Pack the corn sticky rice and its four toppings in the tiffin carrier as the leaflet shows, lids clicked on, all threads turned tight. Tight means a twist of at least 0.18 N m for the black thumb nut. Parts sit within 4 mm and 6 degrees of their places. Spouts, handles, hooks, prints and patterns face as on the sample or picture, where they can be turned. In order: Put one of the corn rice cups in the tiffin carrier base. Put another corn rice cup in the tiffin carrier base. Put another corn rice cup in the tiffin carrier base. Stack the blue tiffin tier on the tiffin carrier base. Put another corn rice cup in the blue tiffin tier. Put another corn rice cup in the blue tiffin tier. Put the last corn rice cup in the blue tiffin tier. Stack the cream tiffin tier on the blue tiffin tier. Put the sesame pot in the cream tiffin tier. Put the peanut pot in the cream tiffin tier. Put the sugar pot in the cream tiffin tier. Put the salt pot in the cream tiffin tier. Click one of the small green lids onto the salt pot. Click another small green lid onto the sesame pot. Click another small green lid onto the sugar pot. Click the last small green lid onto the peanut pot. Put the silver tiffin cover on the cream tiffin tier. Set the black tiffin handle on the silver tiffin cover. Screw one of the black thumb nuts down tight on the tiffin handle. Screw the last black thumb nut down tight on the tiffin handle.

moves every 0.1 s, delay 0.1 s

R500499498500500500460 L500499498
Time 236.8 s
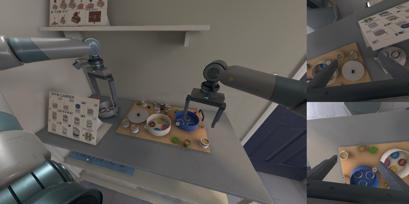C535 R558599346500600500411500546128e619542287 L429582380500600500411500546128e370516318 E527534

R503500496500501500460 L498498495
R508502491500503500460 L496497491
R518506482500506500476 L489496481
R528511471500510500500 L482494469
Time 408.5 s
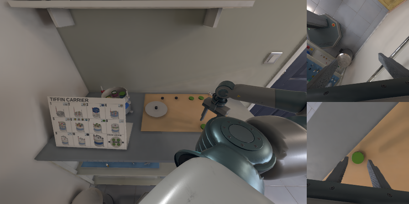C542 R586639352500600500442500582060e644555293 L374571158500600500429500430128e425521092 E455541

R500525499e498509505
R500524500
R500518500
R500510500
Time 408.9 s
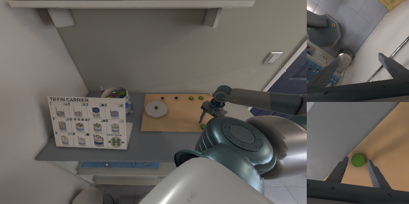C542 R586646352500600500442500582060e644557294 L374571158500600500429500430128e425521092 E455541

hold
R500501500
hold
R499500500500500500480
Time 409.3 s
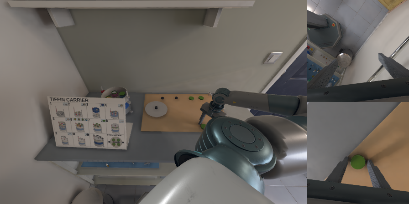C542 R586649352500600500442500582060e643557295 L374571158500600500429500430128e425521092 E455541

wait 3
R500499500500500500493
R500499500500500500504
hold
R500500500
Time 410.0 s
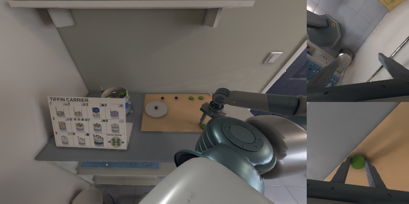C542 R586649352500600500442500582045e643557295 L374571158500600500429500430128e425521092 E455541

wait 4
R500493500500500500490
R499486501
R493474505
R484467510e497496515
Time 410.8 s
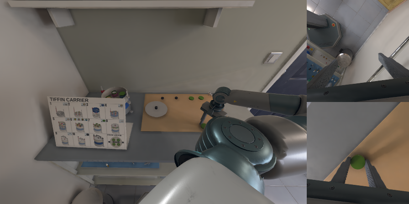C542 R586646352500600500442500582045e643557294 L374571158500600500429500430128e425521092 E455541

R469467520e491499536
R456472529e485503554
R446477535e478502568
R443479537e472504571
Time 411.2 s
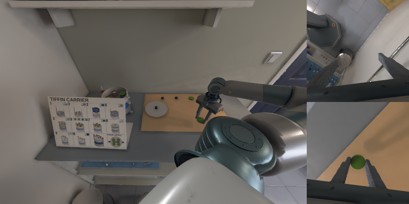C542 R576636359500600500442500582045e641556304 L374571158500600500429500430128e425521093 E455541

R442480537500501500500
R442480536
R442480536
R442480536
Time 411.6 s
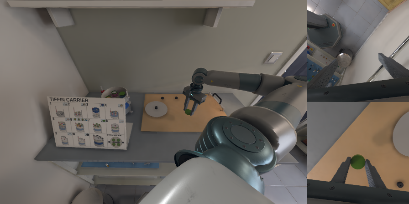C542 R557630371500600500443501582045e632556327 L374571158500600500429500430128e425520092 E455541

R443480537
R443480536
R443480536
R443479536
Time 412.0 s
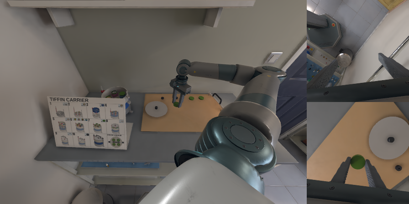C542 R538623383500600499443501582045e617555347 L374571158500600500429500430128e425521092 E455541

R443479536
R443479536e445493540 Le500500500
R443480535e444490536
R443479535
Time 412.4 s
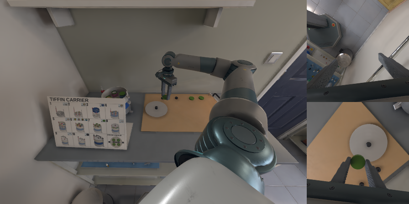C542 R521617394500600499443501582045e599554362 L374571158500600500429500430128e425521092 E455541

R442479533
R441480531
R438482527
R436483522
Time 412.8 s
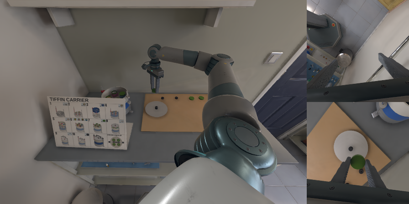C542 R500610407500600499443501582045e580551373 L374571158500600500429500430128e425520092 E455541

R434484515501501501500
R433485509
R432488502e436490509
R431490496
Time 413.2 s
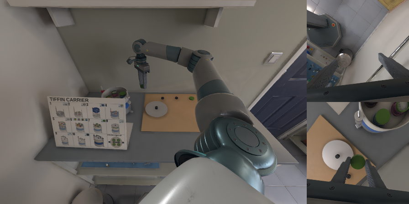C542 R478605412500600499444501583045e558548379 L375571158500600500429500430128e426520092 E455541

R432492488
R433494482
R434496477
R436497473
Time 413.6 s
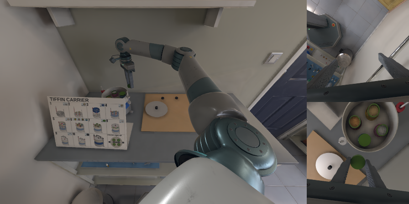C542 R455603409500600500444500583045e537545380 L375571157500600500429500430128e426521092 E455541

R437498471
R438499469
R441499470
R447499473
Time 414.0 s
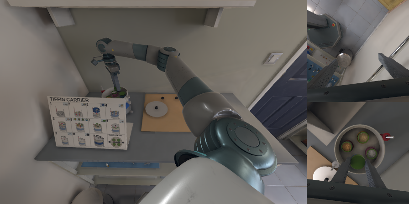C542 R434603399500600500444500583045e518545378 L375571157500600500429500430128e426521092 E455541

R459499479
R473499486
R486499492
hold
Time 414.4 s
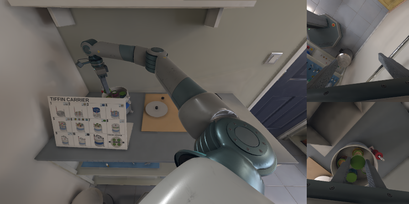C542 R420603393500600500444500583045e504544374 L375571157500600500429500430128e427521092 E455541

hold
hold
hold
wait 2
R503499500
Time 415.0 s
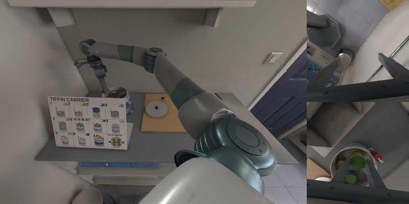C542 R419603392500600500444500583045e502544374 L375571157500600500429500430128e426521092 E455541

R504499500
hold
hold
hold
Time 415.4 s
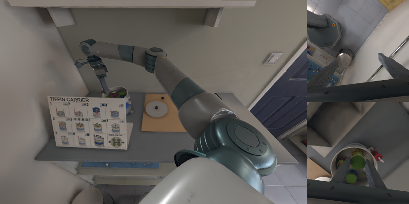C542 R420603392500600500444500583045e503544374 L375571157500600500429500430128e426521092 E455541

hold
R501504499
R501511499
R502522499
R502530500
R502530500e501512501
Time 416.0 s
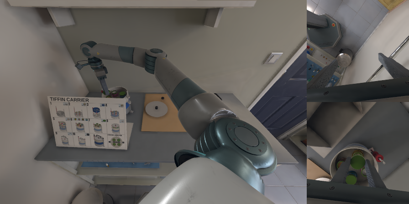C542 R419606392500600500444500583045e503546374 L375571157500600500429500430128e426521092 E455541

R502526500e498510501
R502522500
R502520500
R502519500
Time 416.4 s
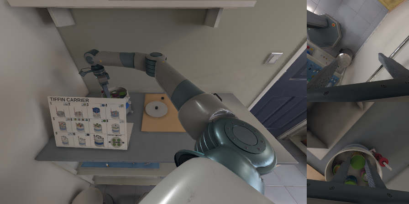C542 R420616392500600500444500583045e503550374 L375571157500600500429500430128e426521092 E455541

R502518500
R502519500
hold
R502516500
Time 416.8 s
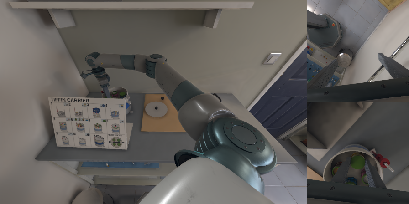C542 R419617393499600501444499583045e503552376 L375572158500600500429500430128e425521093 E455541

R501511500
R501503500
R502496500
R502492500
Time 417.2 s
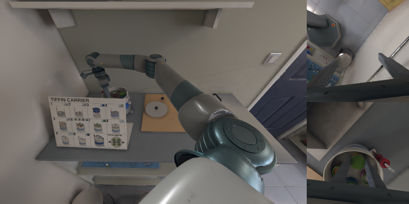C542 R419617393500600500444500583045e502552375 L374572158500600500429500430128e425521093 E455541

R502489500
R502489499
hold
hold
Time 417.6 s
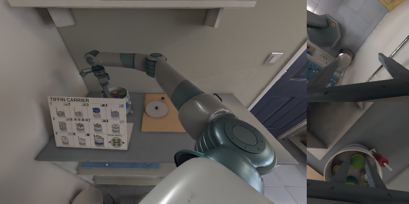C542 R420615392500600500444500583045e503550374 L375571157500600500429500430128e426521091 E455541

hold
R501499500
hold
hold
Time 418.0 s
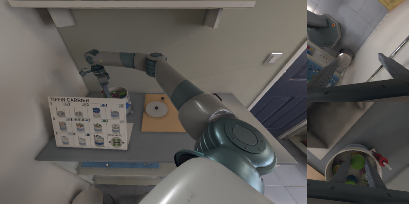C542 R420615392500600500444500583045e503550375 L375572157500600500429500430128e426521092 E455541

R502502499
R501505500
R501508500
R501508500
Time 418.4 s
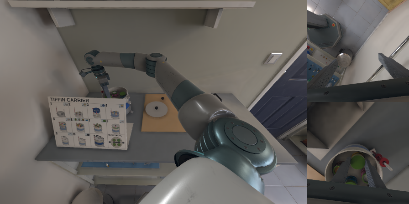C542 R419616392500600500444500583045e503550375 L375572157500600500429500430128e426521092 E455541

hold
R502503499500500500510
hold
hold
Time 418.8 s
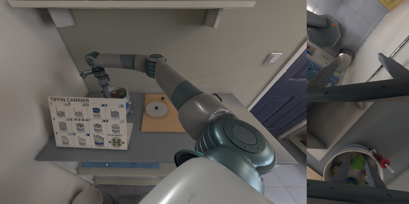C542 R419617392500600500444500583055e503551375 L375572157500600500429500430128e426521092 E455541

hold
R501499500
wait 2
R501492500
R502484500
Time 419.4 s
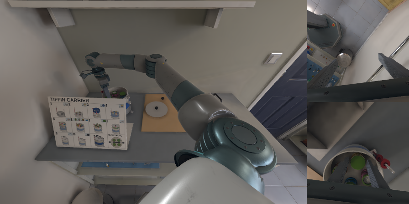C542 R419617392500600500444500583055e503552375 L375572157500600500429500430128e426521092 E455541

R502468500
R506455500500501500500
R517446501500504500500
R532447502500507500500
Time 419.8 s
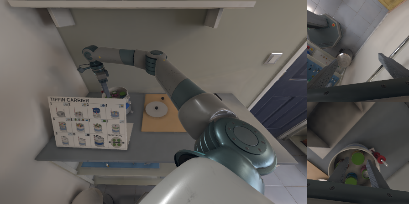C542 R420607392500600500444500583055e503547374 L375572157500600500429500430128e426521092 E455541

R549458504500511500500
R562472505500514500500
R570483506500516500500
R572489506499516500505
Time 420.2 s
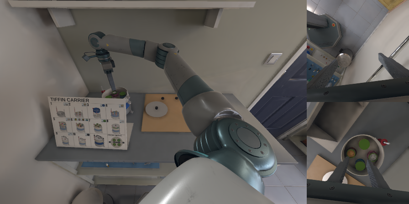C542 R435594393500600501455499589055e516541377 L375572157500600500429500430128e426521092 E455541

R573491505499516500500
R573491505499517499500
R573491505499517499500
R573492505499517499500e565500495
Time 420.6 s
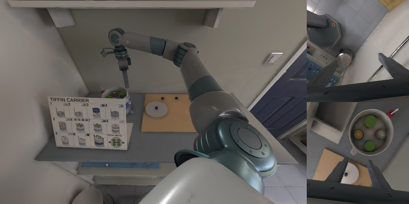C542 R459591395499600500473499596060e539541380 L375572157500600500429500430128e426521092 E455541

R573494506499516500500
R573495507500517500500
R572497509500517499500
R572499510500517499500
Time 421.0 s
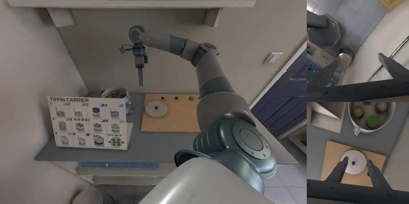C542 R483589397499600500492500600060e561541378 L375571158500600500429500430128e426521092 E455541

R571502512499517499500
R571504513500516500500
R571507515500516500500
R570509516500516500500
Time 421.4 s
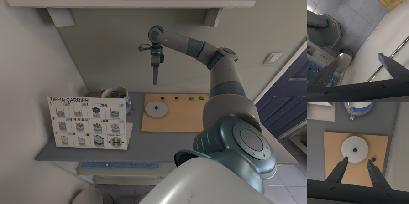C542 R506589401499600500511500599060e580545372 L374571158500600500429500430128e426521092 E455541

R569512518500517499500
R568514520500517499500
R567517521500516499500
R566518522500516500500
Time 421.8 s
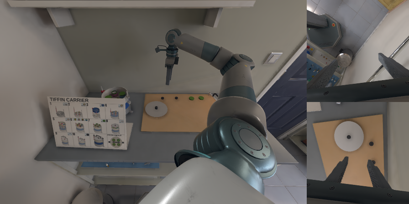C542 R526593407500600500528500596060e595549364 L374571158500600500429500430128e425521092 E455541

R566520523500516500500
R565520523500516500500
R565521524500516499500
R565521524501516499500
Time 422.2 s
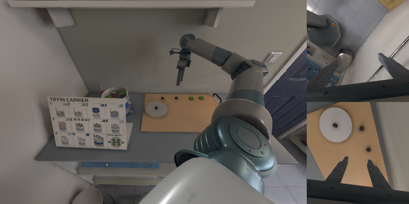C542 R550601416499600499547501588060e606553357 L374571158500600500429500430128e425521092 E455541

R565521524501516499500
R565520523501516499500
R561519522501515500500
R555517520501513499500
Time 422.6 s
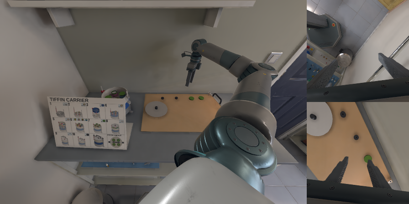C542 R571608424499600499563501578060e612554352 L374571158500600500429500430128e425521092 E455541

R543513515501510499500e505504496
R530509510501507499500e503504498
R516504505
hold
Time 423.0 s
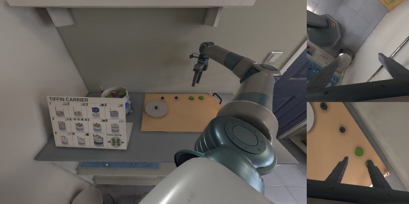C542 R585612429500600500571500570060e614554350 L374570158500600500429500430128e425520092 E455541

R502499500
hold
R500499499500500500500
hold
R500502499
R500507499
R500517499
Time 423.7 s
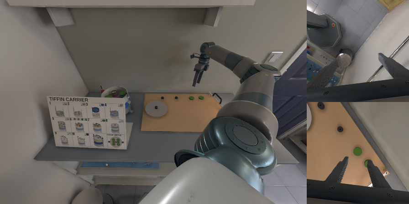C542 R586612429500600500572500570060e614555350 L374570158500600500429500430128e425520092 E455541

R500529499
R500540499
R501547499
R501550499
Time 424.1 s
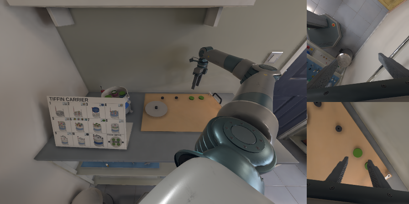C542 R586621429500600500572500570060e614555350 L374570158500600500429500430128e425520092 E455541

R500551499
R500548499
R500543499
R501534498
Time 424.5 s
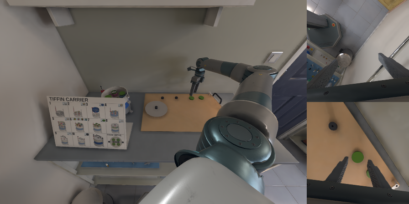C542 R586638429500600500572500570060e613556350 L374570158500600500429500430128e425520092 E455541

R501524499
R501514499
R500506499
hold
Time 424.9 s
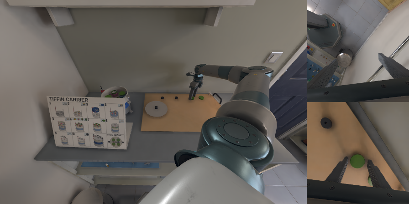C542 R586648429500600500572500570060e612557352 L374570158500600500429500430128e425520092 E455541

hold
hold
R500499499500500500480
hold
hold
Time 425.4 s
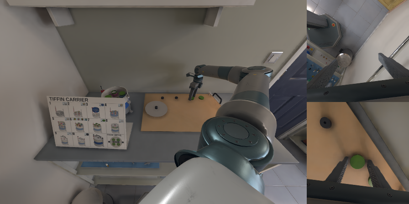C542 R586648429500600500572500570054e612557352 L374570158500600500429500430128e425520092 E455541

hold
hold
R500499499500500500494
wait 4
R499499498
R498499498
hold
hold
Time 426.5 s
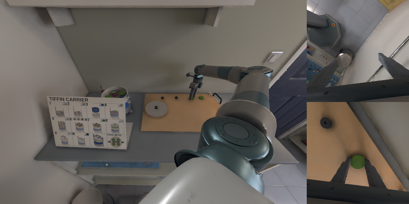C542 R586648429500600500572500570045e612557352 L374570158500600500429500430128e425520092 E455541

hold
hold
R500492499500500500490
R499484499
R493470497
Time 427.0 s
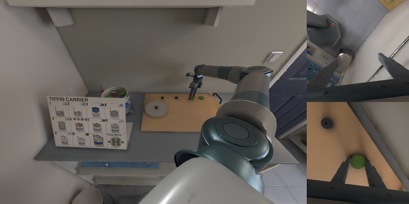C542 R586647429500600500572500570045e612557352 L374570158500600500429500430128e425520092 E455541

R484458493
R471453487500501500500
R459452482
R450454479
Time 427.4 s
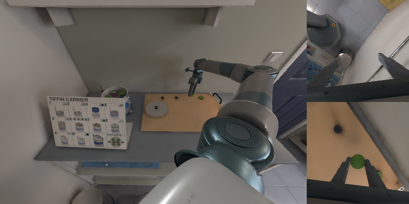C542 R580635427500600500572500569045e614556350 L374570158500600500429500430128e425520092 E455541

R446456478
R445457478500501500500
R444459478
R443461479
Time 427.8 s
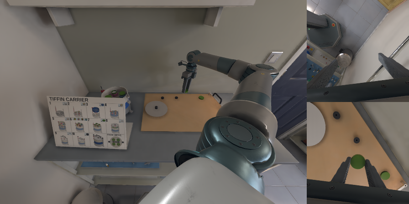C542 R562620420500600501573499569045e613555351 L374570158500600500429500430128e425520092 E455541

R440464481
R437469483499501500500
R434473485e465493527 Le500500500
R432478487
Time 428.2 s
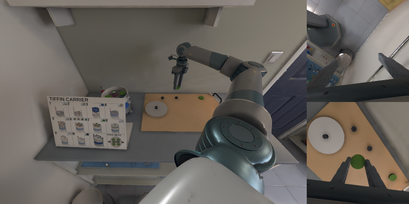C542 R542609414500600500573499568045e606554357 L374570158500600500429500430128e425520092 E455541

R431480489500501501500
R429485491500501501500
R429489492
R429493494500501500500
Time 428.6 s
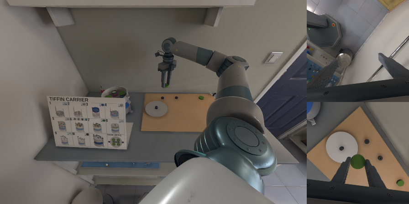C542 R519603411500600500574500567045e592552366 L374570158500600500429500430128e425520092 E455541

R429496496
R428497497
R428498497500501501500e439494519
R428499497e437492516
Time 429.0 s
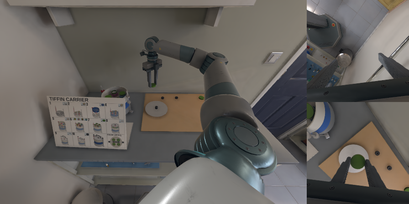C542 R495602410501600500575500567045e574550375 L374570158500600500429500430128e425520092 E455541

R429499497
R429499498501501500500
R428499498
R428499498501501501500
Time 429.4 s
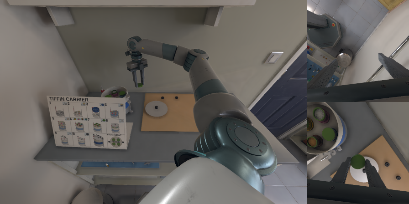C542 R471602409501600499575500566045e553548380 L375570158500600500429500430128e426520092 E455541

R428499497501501501500
R429499497
R430499498501501500500
R433499498
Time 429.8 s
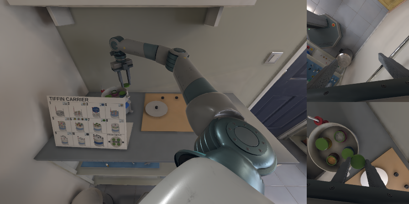C542 R447602409500600499576500565045e529546380 L375570157500600500429500430128e426520092 E455541

R439499498501501501500
R453499498501501501500
R468499499
R484499500
